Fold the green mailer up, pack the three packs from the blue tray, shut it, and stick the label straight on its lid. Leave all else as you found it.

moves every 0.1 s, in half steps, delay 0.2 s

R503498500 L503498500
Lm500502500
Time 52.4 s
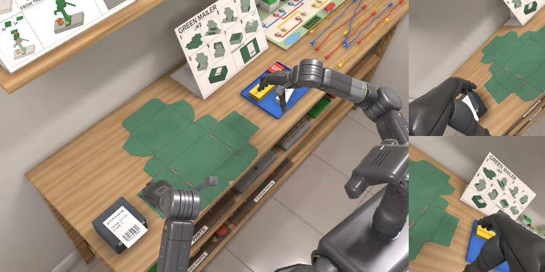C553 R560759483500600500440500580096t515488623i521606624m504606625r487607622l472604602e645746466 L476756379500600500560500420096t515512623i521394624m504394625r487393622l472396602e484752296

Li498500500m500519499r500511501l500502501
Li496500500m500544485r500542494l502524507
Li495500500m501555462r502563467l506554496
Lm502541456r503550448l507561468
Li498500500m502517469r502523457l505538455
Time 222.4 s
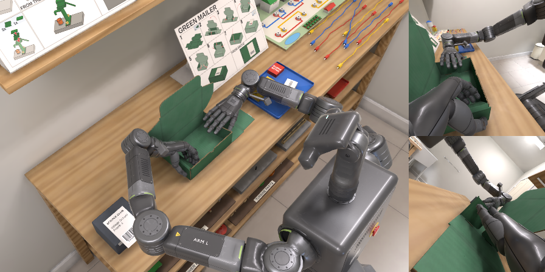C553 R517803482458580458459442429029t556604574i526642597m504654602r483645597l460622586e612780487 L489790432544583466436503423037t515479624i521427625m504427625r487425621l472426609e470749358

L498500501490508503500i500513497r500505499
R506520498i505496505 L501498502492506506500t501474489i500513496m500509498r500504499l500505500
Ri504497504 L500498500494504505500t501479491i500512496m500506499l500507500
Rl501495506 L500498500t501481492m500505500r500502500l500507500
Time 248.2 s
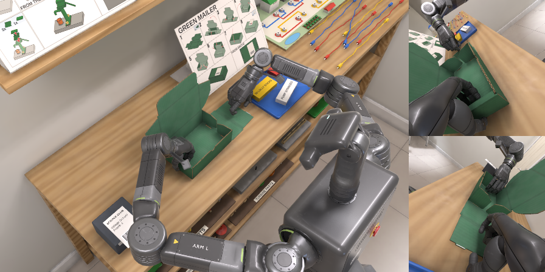C553 R536797502495600494430492429027t516517607i516576608m506543574r490540566l479539559e622762495 L484796441497600497438496422041t515481624i521426625m504424625r487425622l472422609e467743348

Rr500500501l500500501 Lt500498500i499488501
Rm500500502 Lm499499501
hold
hold
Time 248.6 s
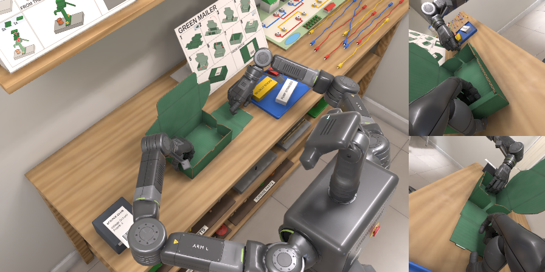C553 R536797502495600494430492429028t516517606i516577608m506543574r490540566l479539560e622762495 L484796441497600497438496422042t515481624i521426625m504424625r487425622l472422609e467743348

Li499487500
Lm500500501
hold
Lm500500501
Lt500498500i500487501
Lm500500501
hold
hold
Lt500498500i500489501
Lm500501500
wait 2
R499512498
R499522498 Li500490501
R497524497
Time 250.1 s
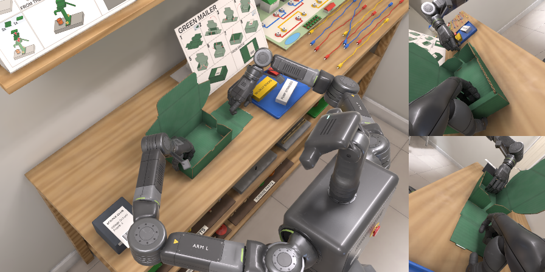C553 R536798502495600494430492429028t516517606i516577608m506543574r490540566l479539560e622762494 L484796441497600497438496422043t515481624i521424625m504424625r487425622l472422609e467743348

R497514497
R495506494 Lm500502500
R492502491
R488502489e497496503
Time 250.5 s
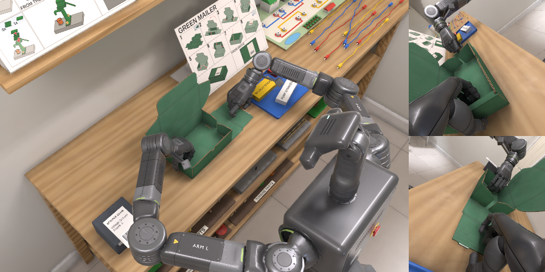C553 R536801502495600494430492429028t516517606i516577608m506543574r490540566l479539560e622764494 L484796441497600497438496422042t515481624i521424625m504424625r487425622l472422609e467743348

R488502489t500499500 Lt500499500
R494500492 Li501491501m500499500
hold
hold
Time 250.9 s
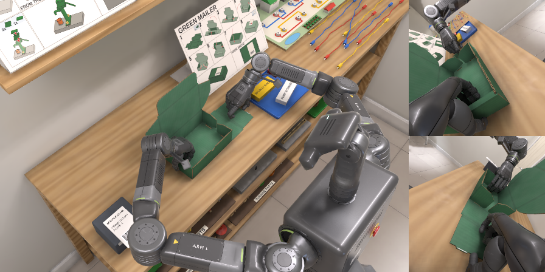C553 R534801500495600494430492429029t516516607i516577608m506543574r490540566l479539560e622763494 L484796441497600497438496422042t515482625i521424625m504426625r487425622l472422609e467743348

Rt500501500 Li500491502
Lm500499500
hold
Lt499498500
R496502495t501502499
R495502494
R494498492
R494492492 Lt500497499i500490500
R494486492
R492478491t501503499 L501526494
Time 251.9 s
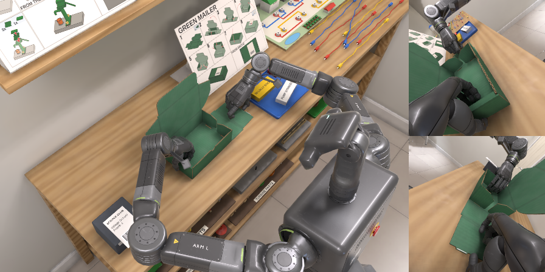C553 R534801500495600494430492429029t516516607i516577608m506543574r490540566l479539560e622763495 L484796441497600497438496422043t515482625i521425626m504425625r487425622l472422609e467743348

R491472489 Li499490501
R489468486t500504498
R485468481
R482468478 Lt499496500
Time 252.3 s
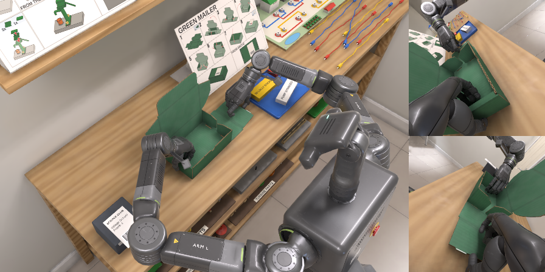C553 R534795499495600494430492429030t517515608i516577608m506543574r490540566l479539560e621761495 L484796441497600497438496422043t515482624i521425625m504425625r487425622l472422609e467743348

R479470474t499505497
R476472470 Lm500500501
R475478469 Lt500495500
R474484467t499505498
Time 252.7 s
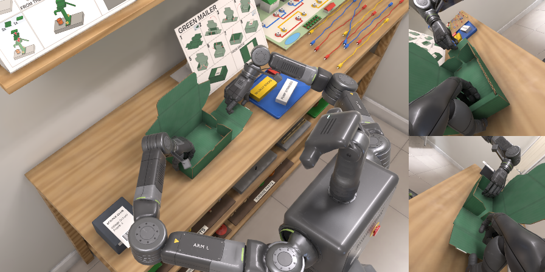C553 R532790497495600495429492430029t517516607i516577608m506543574r490540566l479539560e619759495 L484796441497600497438496422043t514483624i521425625m504425625r487425622l472422609e467743348

R484490480t499504498 Li500489501
R504490505
R523502528497500503500 Lt501496499
R530518537t500498501 Li501490501m500502500
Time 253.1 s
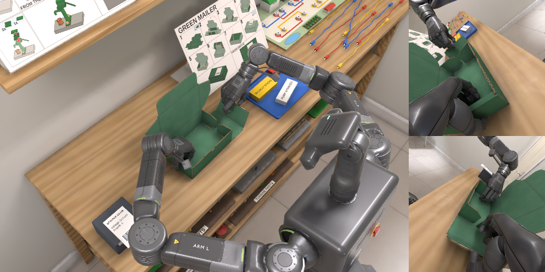C553 R530786494495600495430493429024t516521605i516577608m506543574r490540566l479539560e617758495 L484796441497600498438496422043t514481625i521424625m504424625r488425622l472422609e467743348

R528538531495500504500t500496502
R523550525494500505500e522516495
R515544519 Li500491501
R508524509 Lm499502500
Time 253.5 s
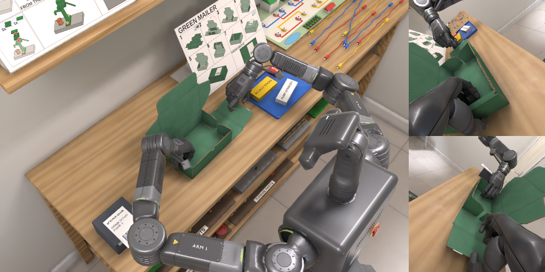C553 R535792500492599492430488429027t516518606i516577608m506543574r490540566l479539560e622761495 L483796441497600498438496422042t515481624i521424625m504425625r487425622l472422609e467743348

Li500492502
hold
Lm500500501
R500502500498500501500 Lt500497500m501499500
R499518498497500503500
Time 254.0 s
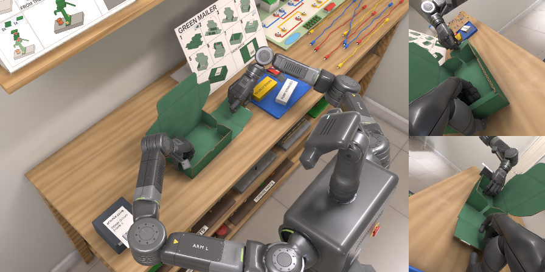C553 R536795502491599491430488430028t516517607i516577608m506543574r490540566l479539560e623761495 L483796441497600498438496422041t515481624i521425626m503426626r487425622l472422609e467743348

R495534497495498507500
R488526489493498508500 Lm500499500
R483508483493500508500t501499500i500501500 Li500491500
R480488475491500508500
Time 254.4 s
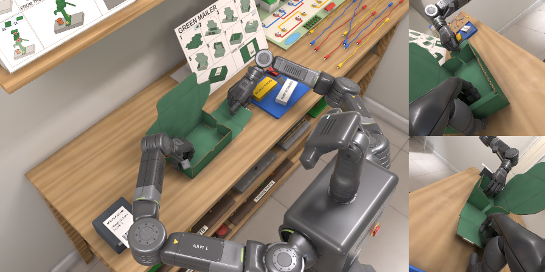C553 R535799501488599488431483430028t516517607i516577608m506543574r490540566l479539560e623764494 L484796441497600498438496422042t515482625i521425626m504425625r487425622l472422609e467743348

R477482472488500510500t500498501i500502501 Li499491500
R473478470480500519500t499496504i499503504 Li499492501
R471476467473500527500t499497502i499502502
R472474466470500530500t499496506i499505507
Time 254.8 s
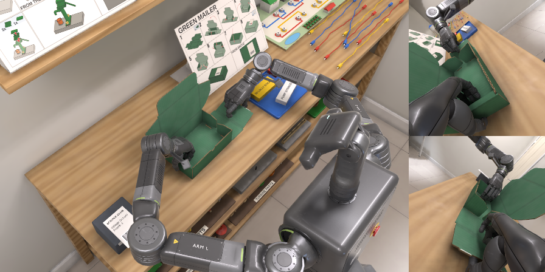C553 R529796494478595477434468432033t516514609i516580610m506543574r490540566l479539560e622767493 L484796441497600497438496422042t515481625i521424625m504425625r487425622l472422609e467743348

R474472467470500530500t499497505i500503504e502528490 Lt500497499
R475472469475500526500t498492511i500503508
R475472472480500519500t500497505i500501502
R473470470489500512500t499498507i500506509 Li500492501
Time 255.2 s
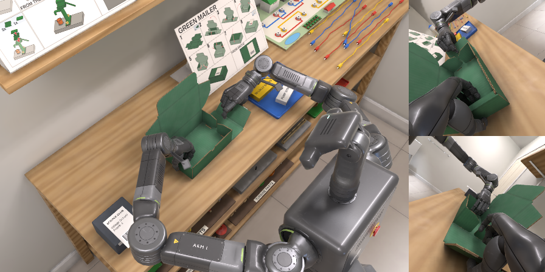C553 R524790488461584461442445440043t514506618i515585618m506543574r490540566l479539560e623772491 L484796441497600497438496422042t515482624i521425625m504425625r487425622l472422609e467743348

R472468466498500501500t501503503i500503503
R467470460508500494500t501505505i500506505
R463474458514500486500t503511503i500501502 Lt500496500
R463478461519500479500t498503502i500507502 Lm500499500
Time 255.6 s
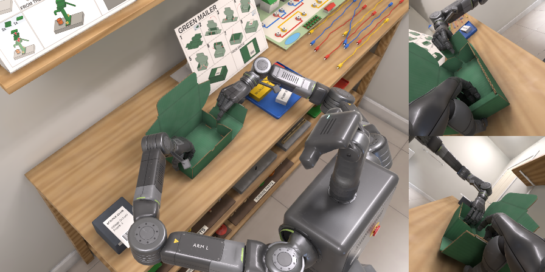C553 R519785482461584461441445440050t514502623i515591624m506543574r490540566l479539560e620772491 L484796441497600497438496422042t515482624i521425625m504425625r487425622l472422609e467743348

R463480461524500475500t500504501i500500501
R464486459527500476500t503496501i500505501e454452509
R466490461527500476500t503501500i501500500e451452506
R467496462525500474500t502496501i500506500e446456503
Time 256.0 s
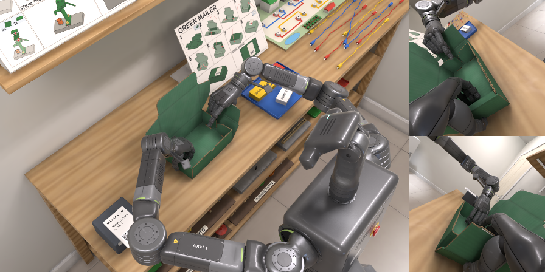C553 R513782476474593473435462434053t514501624i515594626m506543574r490540566l479539560e612765493 L484796441497600497438496422042t515482624i521424625m504425625r487425622l472422609e467743348

R469502466524500475500i500503500e445464499
R480502478516500485500t502498500i500504499
R492492491508500494500t501502501i500498500 Li500493502m500499501
R504448505503502497500t500501500
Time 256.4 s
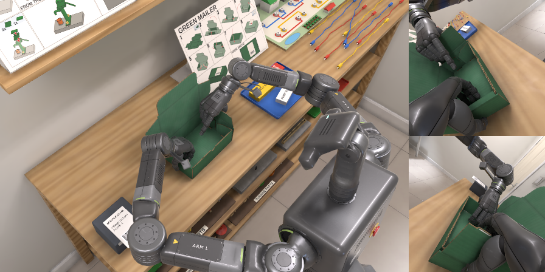C553 R508782470489599488431483429063t515493624i515599626m506543574r490540566l479539560e602758493 L483796441497600497438496422042t515481624i521424625m504425625r487425622l472422609e467743348

R510404510505500496500
R513394513503500497500t499501500
R517418517500500500500t499503501i500506499
R532452539495500504500t500509502i501500500m500500499r500500498l500500499e528480509
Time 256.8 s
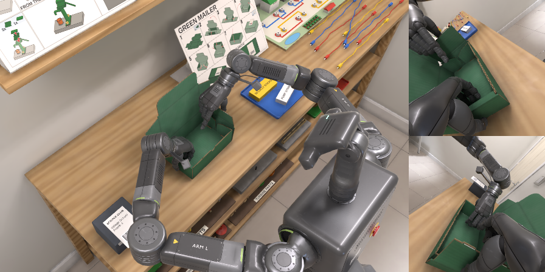C553 R510766471490599490431486429060t515493624i515594627m506543574r490540566l479539560e600750494 L484796441497600498438496422042t515481624i521425626m504424626r487425622l472422609e467743348

R549476558492500506500t500513502i500495501m500500497l500500498 Lm500501500
R566500565488498510500t500507501i500496501m500500498 Li499493500
R573518559484496515500t500496500i500504499m500500501r500500501l501500500 Lm499501499
R577528556481496518500t500489498i500510497l501500501
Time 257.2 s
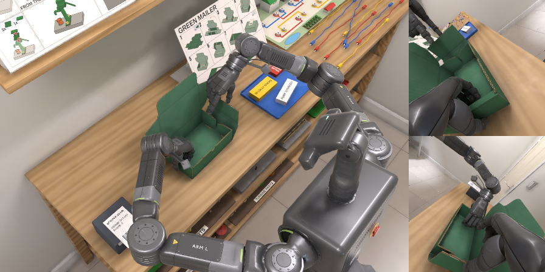C553 R519762482485598484432478430050t515503626i515592627m506543572r490540565l478539558e608749496 L484796441497600498438496422042t515481624i521425626m504424626r487425622l472422609e467743348

R578534555481496518500t500490498 Li500493501
R578538555480494516500l500500501e574532496
R578544555481494515500e569528493 Lm501500500
R577548556480494516500e559528491
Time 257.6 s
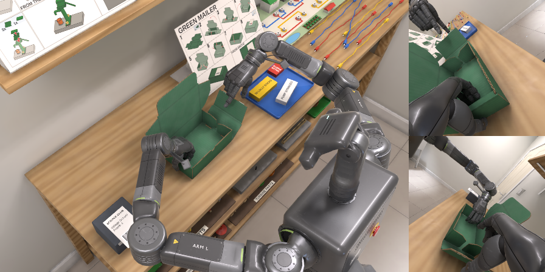C553 R534769492474592471438461431063t515492624i515597626m506544574r490540566l479539559e624757496 L484796441497600497438496422042t515482624i521425625m503425625r487425622l472422609e467743348

R572548550483494517500
R548534533488496510500 Li500494501
hold
R500500500
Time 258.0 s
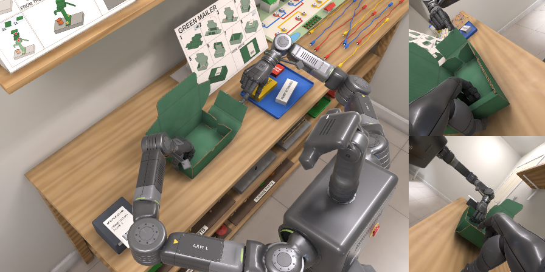C553 R546777500467586461444449434064t515492624i515597626m506544574r490540566l479539560e634762494 L484796441497600497438496422042t515482624i521425625m504425625r487425622l472422609e467743348

hold
hold
Rm500500501
Rt500499500i501506499m500501512r500500503l500499501
Rt500498499i504507498m499511532r499501525l502497513
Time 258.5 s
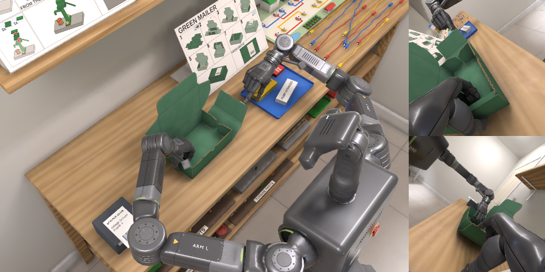C553 R546777500467586461444449434064t515492624i515598626m506543574r490540566l479539560e633762494 L484796441497600497438496422042t515482624i521425625m504425625r487425622l472422609e467743348

Rt500497499i505506498m498539546r497526550l499509538 Lt501496500
Ri504504499m498559536r495559550l494540546
Rm499550517r499559528l491566527
Rm500524502r500541505 Li500494502
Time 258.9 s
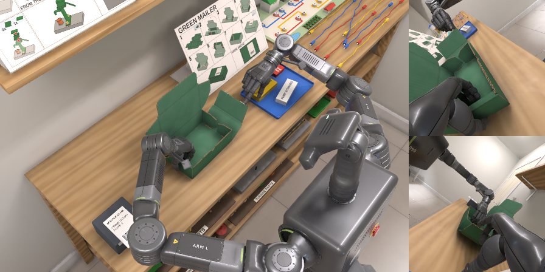C553 R546777500467586461444449434088t515489623i520605624m504579623r487564617l477549599e633762494 L484796441497600497438496422042t515482625i521425625m504425625r487425622l472422609e467743348

Rt500499500m500509500r501517498l499528493
Rm500504500l500509496
hold
R497508497t500508502i500492502m500496500r500496500l500498501 Li500493501
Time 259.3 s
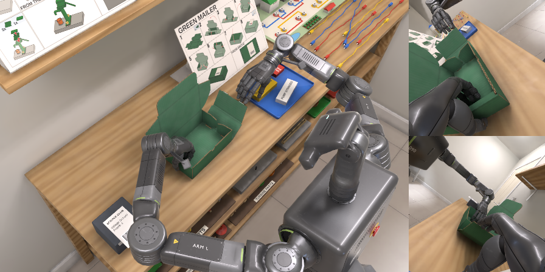C553 R546776500467586461444449434096t515488623i521606624m504605626r487606622l472603603e633762494 L484796441497600497438496422042t515482625i521425626m504425625r487425622l472422609e467743348

R490532490t500509502i500491502l501496502
R476548473498500501500t500508501i500492501m500492500r500492500l500496502
R446534440492500506500t500504500i500496500m500495500r500496500l500496502 Lt500495499
R429508419489500512500t500503500i500497500m500495500r500496500l500496502e481528492
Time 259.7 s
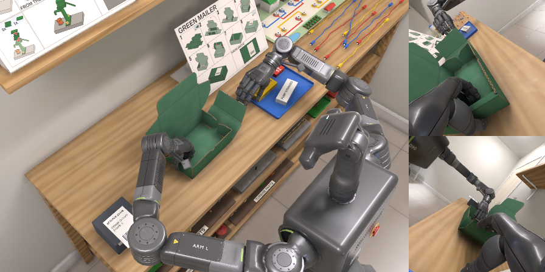C553 R544782498467586461444449434087t515496625i521597626m504601625r487601622l473598606e633765493 L484796441497600497438496422042t515482625i521425626m504425625r488425622l472422609e467743348

R432494419486500514500t500504500i500497500m500495500r500496500 Li500493500
R446494436484500513500t500504500i500497500m500495500r500496500l500497501 Li500493500
R454496447486500511500t500503500i500497500m500495500r500496500
R458496452488500510500t500503500i500497500m500495500r500495500l500497501
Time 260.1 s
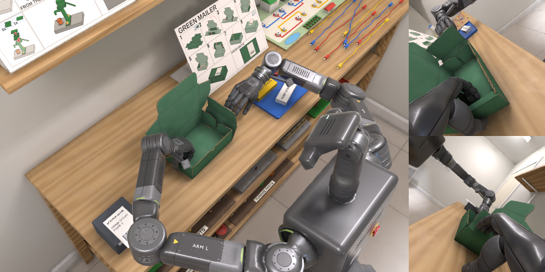C553 R531782483461579454449439439077t515501625i521593626m504594625r487595622l473593608e629770492 L484796441497600497438496422042t515481624i521424625m504425625r487425622l472422609e467743348

R461494452489500509500t500503500i500497500
R461494455491500508500t500503500i500498500m500496500r500495500l500497501e481514495
R462496456494500505500t500503499i500498499r500496500 Lm500499501
R467500462500500500500t500505500i500499500m500498500r500494500l500496500
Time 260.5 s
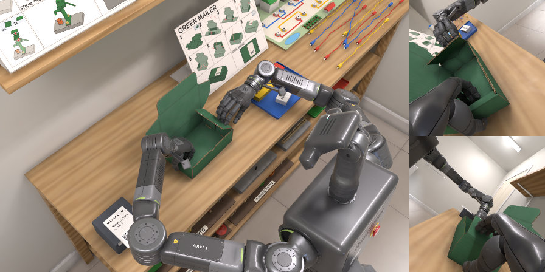C553 R524781474456573448453432444068t515504625i521588626m504587625r487590622l473590609e625775490 L484796441497600497438496422042t515481624i521424625m504425625r487425622l472422609e467743348

R477504472512500490500t501518499i500492500m500494500r500496500l500497500
R487506484524500478500t501523498i500488500m500491499r500496500l500496500 Li499494502
R491508492526500469500t501525497i500487499m500491499r500495500l500495500
R489508493524498463500t501516498i500495499m500494499 Lt500496500
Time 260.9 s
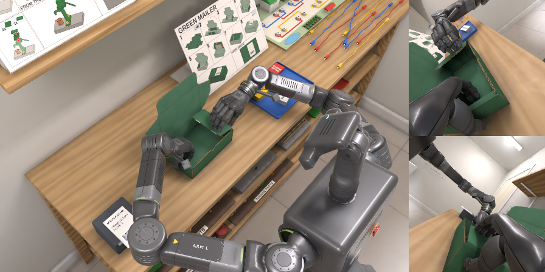C553 R519782469462581454448441439051t515514624i521579626m504581625r487584622l473585609e621773491 L484796441497600497438496422042t515482624i521425625m504425625r487425622l472422609e467743348

R488510494517498458500i500496499m500493500r500492500l500493500
R486512496511496453500t501506499i500501500m500496500r500493500l500494500 Li500493501
R489514496507494451500t501503500m500498501 Lt501495499
R490516498502492449500m500500501 Lm499499500
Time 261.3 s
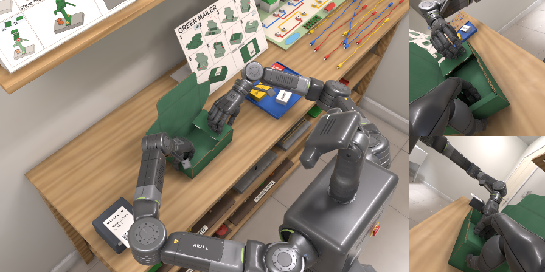C553 R519784469488592463435464433043t515518624i521576625m504575624r487575622l473577609e613765493 L484796441497600497438496422042t515482625i521425626m504425626r487425622l472422609e467743348

R494522499500490446500m500501501e421464492 Lt501495499
R497524503496488444500t500506500i500497500m500496500l500496500
R500522503493488444500t500507499
R500520503491488451500t500506499i500496500m500496499l500496500 Li500494501
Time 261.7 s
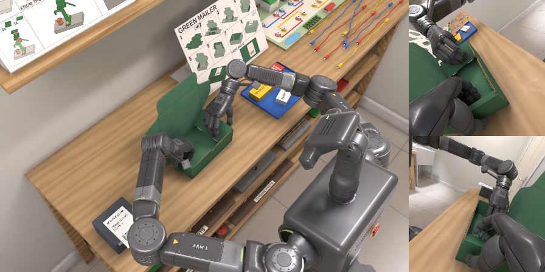C553 R519788469523590462432487428040t516519624i521575625m504573625r487575622l472574609e598758492 L484796441497600498438496422042t515481624i521424626m503424625r487425622l472422609e467743348

R501512502498490466500t500507499i500496500m500496500r500498500l500497500
R503506500502490480500t500507499i500496500l500499500 Lm501500500
R503502500507492489500t500508499i500496500m500496500
R504502502506494495500t501509498i500495499m500496499r500498500l500499500 Lt500496500
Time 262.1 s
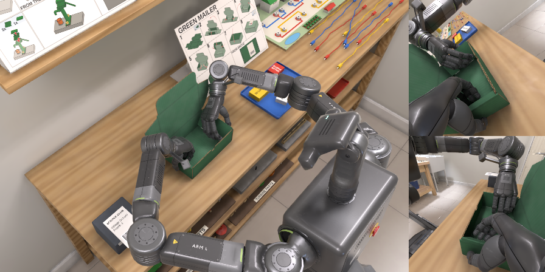C553 R520790469543582463435500424031t515524623i521571625m504569625r487574622l473571609e586756487 L484796441497600498438496422042t515481624i521425626m503424625r487425622l472422609e467743348

R504500502t501509499i500495499m500495499
R505500503t500510498i500496499m500493498r500497499
R505498506498502501500t500510498i500496499m500492498
R505498506495506504500t501511498i500496500m500491498r500497499l500499500
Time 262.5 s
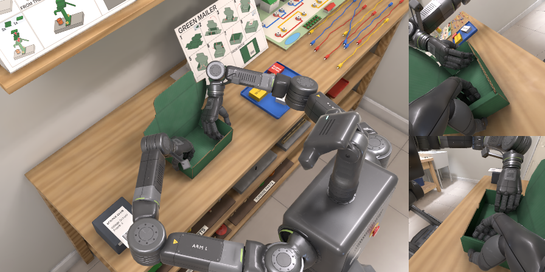C553 R520790470546582466437503422024t516528623i521565624m504569625r487572622l473571609e585755487 L483796441497600498438496422042t515481624i521424626m504424625r487425622l472422609e467743348

R506498508492508506500t501512497i500496499m500490497 Li500495501
R506498508491508508500t501513497i500495499m500489497
R505498506491510508500t501514496i500493498m500488496r500497500l500499500
R502498506491510508500t501514496i500492498
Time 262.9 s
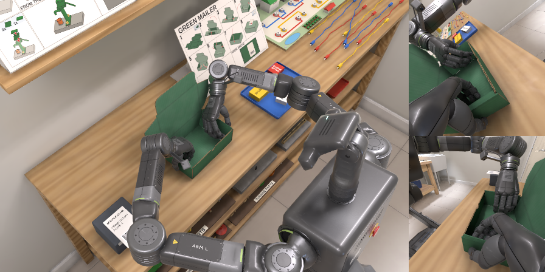C553 R521790471541582460434496425019t515532623i521564624m504568626r487571621l473571609e588757488 L483796441497600498438496422042t515481624i521424626m504424625r487425622l472422609e467743348

R502498506492508506500t502515495i500491498m501487496r500497500l500498500 Lt500497500
R502498506494506505500t502517495r501496499 Li500496501
Rt502518494i499491497
R504502502499500498500t502520493i499490497m500487495l500498500 Lt500497499
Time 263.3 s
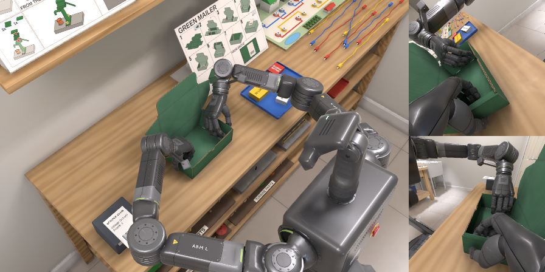C553 R521790471536582454431490428017t515532623i521562624m504566626r488569621l473570609e591759489 L483796441497600498438496422042t515481625i521424626m504424625r488425622l472422609e467743348

R506508498504490489500t503521492i499489496m500486495
R509514495507482484500
Rt503522492i500488496l500498500
Lt500497500
